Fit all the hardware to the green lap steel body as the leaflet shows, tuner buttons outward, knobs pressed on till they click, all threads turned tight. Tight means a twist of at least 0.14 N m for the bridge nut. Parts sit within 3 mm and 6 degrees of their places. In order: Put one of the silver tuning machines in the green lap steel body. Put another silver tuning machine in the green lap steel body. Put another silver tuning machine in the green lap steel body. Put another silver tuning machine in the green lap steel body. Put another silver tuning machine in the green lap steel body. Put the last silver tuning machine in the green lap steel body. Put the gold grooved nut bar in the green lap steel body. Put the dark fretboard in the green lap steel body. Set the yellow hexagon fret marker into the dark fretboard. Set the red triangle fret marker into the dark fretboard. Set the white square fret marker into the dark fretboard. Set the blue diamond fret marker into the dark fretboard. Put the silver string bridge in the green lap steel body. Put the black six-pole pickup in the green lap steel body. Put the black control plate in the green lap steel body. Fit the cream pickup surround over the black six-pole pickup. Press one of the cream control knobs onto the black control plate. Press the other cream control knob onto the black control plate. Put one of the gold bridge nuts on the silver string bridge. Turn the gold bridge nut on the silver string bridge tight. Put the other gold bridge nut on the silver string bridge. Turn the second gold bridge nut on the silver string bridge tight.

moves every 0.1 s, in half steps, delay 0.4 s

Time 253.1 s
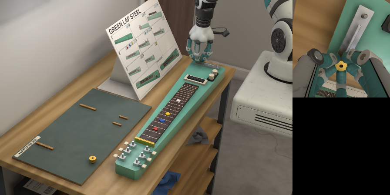C533 R565728683500600500415500447017t500484646i515494647m510512647r490514647l485496647e587593614

R501498497500606500500
R502498499500608500500
R501498497501608502500
R501498497501606502500i490506494m492492494l511501494
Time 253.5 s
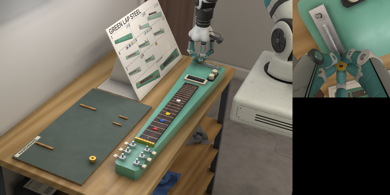C533 R565728683500600500405500532017t500484646i515494647m510512647r490514646l485496647e586593614

R501498497500606500500
R501498497500606500500
R501498497500608500500
R501498497500608500500
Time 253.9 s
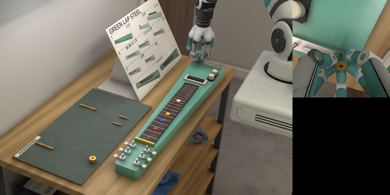C533 R565728683500600500456500590017t500484646i515494647m510512647r490514646l485496647e586593614

R501498497500606500500
R501498497500606500500
R501498497500608500500
R501498497502608499500
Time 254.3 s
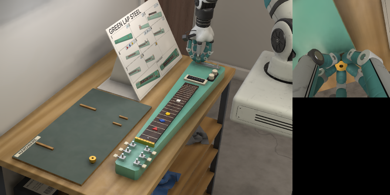C533 R565728683500600500533500594017t500484646i515495646m510513647r490514646l485495646e586593614

R501498497502606499500
R501498497500606500500
R501498497500608500500
R501498497500608500500
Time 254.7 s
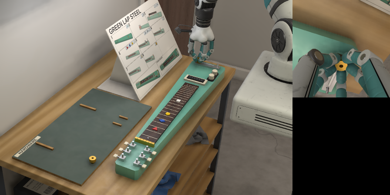C533 R565728683500600500590500543017t500484646i515495646m510513647r490514646l485495646e586593614

R501498497500606500500
R501498497500606500500
R501498497502588499500i490507493r508492494l511501494
R501498497502546499500
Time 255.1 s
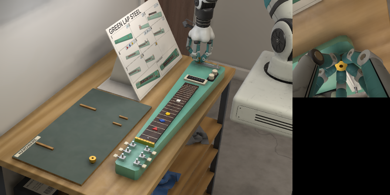C533 R565728683500600500594500466017t500484646i515495646m510513647r490514647l485495646e586593614

hold
hold
R501498497500496500500t500505497i492505495m493494495r506493495l509501495
R501498497500490500500t500502499i497502498m497497498r502497498l503500498
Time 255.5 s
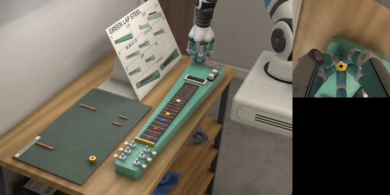C533 R565728683500600500552500415017t500484646i515495646m509513647r490514647l485495646e586593614

R501498497500480500500t500499500i500499500m501500500r500501500l499500500
R501496497500466500500i501500500m501500500
R501498497500438500500t500499500i501500500m501500500r500501500
R501498497500410500500i501500500m501501500l499500500
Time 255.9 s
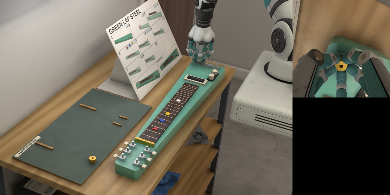C533 R565728683500600500552500415017t500484646i515495646m509513647r490514646l485495646e586593614

R501498497500396500500t500498500i502499500m502502500r498502500l498499500
R501496497500394500500t500496500i503499500m502503500l496499500
R501496497500394500500t500497500
R499496498500394500500r499501500l498500500
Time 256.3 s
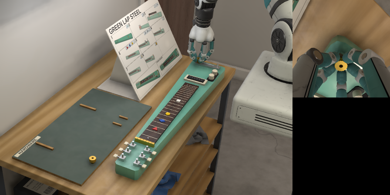C533 R565728683500600500579500438021t500482647i517495646m510515647r490515647l483494647e586593614

R499498498500392500500
R501498497500392500500i501499500m500500499
R501498497500394500500
R501498497500394500500
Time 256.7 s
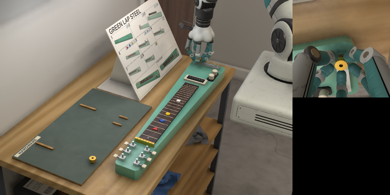C533 R565728683500600500599500512027t500479647i519494646m512517647r488517647l479493647e586593614

R501498497500394500500
R501498497500392500500
R502496499500392500500
R501496497500394500500
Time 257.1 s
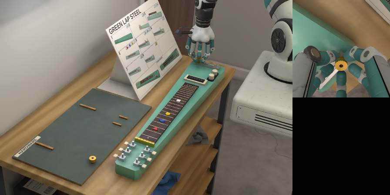C533 R565728683500600500561500579027t500479647i520493646m512517646r488518647l479494647e586593614

R501498497500394500500
R501498497500394500500
R501498497500394500500
R501498497500392500500
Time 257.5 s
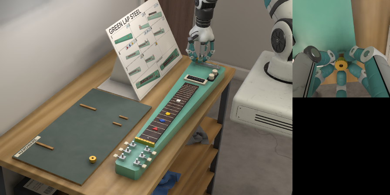C533 R565728683500600500487500599027t500479647i520493646m512517646r488518647l479494647e586593614

R501498497500392500500
R501498497500394500500
R499498498500394500500
R499498498500394500500
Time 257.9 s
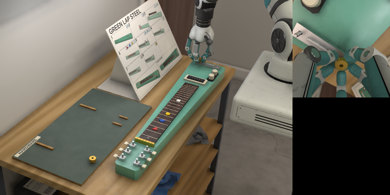C533 R565728683500600500421500561027t500479647i520493646m512517646r488518647l479494647e587593614

R501498497500394500500
R501498497502392499500
R501496497502392499500
R501496497500394500500
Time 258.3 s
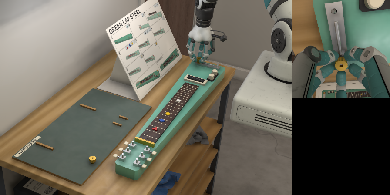C533 R565728683500600500401500486027t500479647i520493646m512517646r488518647l479494647e587593614

R501498497500394500500
R501498497500394500500
R501498497500412500500
R501498497500454500500
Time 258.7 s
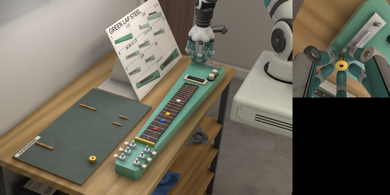C533 R565728683500600500440500420027t500479647i520493646m512517646r488518647l479494647e586593614

R501498497
hold
hold
R501498497501504502500t500503500i497501500m499498500r502497500l503501500
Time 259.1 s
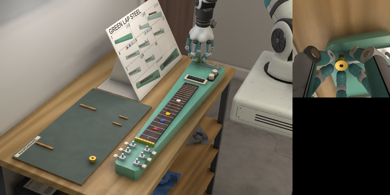C533 R565728683500600500504500400027t500479647i520493646m512517646r488518647l479494647e586593614

R501498497501510502500t500505500i496502500m498496500r503496500l505501500
R501496497500520500500t500505500i496502500r503495500l505501500
R501496497500534500500t500505500i495502500m497496500r503495500l505501500
R501498497500562500500t500500499i495502500m497496500r500499500l505502500
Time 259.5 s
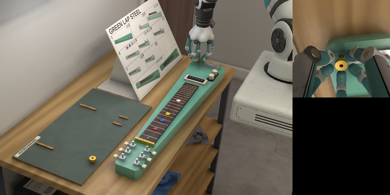C533 R565728683500600500505500400027t500479647i520493646m512517646r488518647l479494647e586593614

R501498497500590500500t500502499i499500500m499499500r501497499l502500500
R501498497500604500500t500508496i492503495m495493495r506491494l509503495
R501500497500608500500t500514493i485506490m490487490r511484489l517505489
R502500499500608500500t500517491i480508486m487483487r513480485l522506485
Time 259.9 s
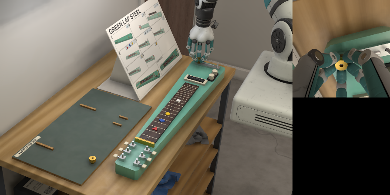C533 R565728683500600500485500401019t500483648i516495647m511514647r490514648l484495647e587593614

R501498497500608500500
R499496498500608500500r511479486l521504486
R499496498500608500500r510479486
R499498498500608500500
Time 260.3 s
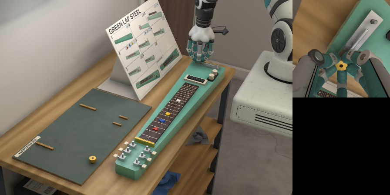C533 R565728683500600500421500439016t500484647i515494646m510512646r492514647l485496647e587593614

R501498497501608502500
R502496499501608502500i482509487
R502496499500608500500
R502498499500608500500
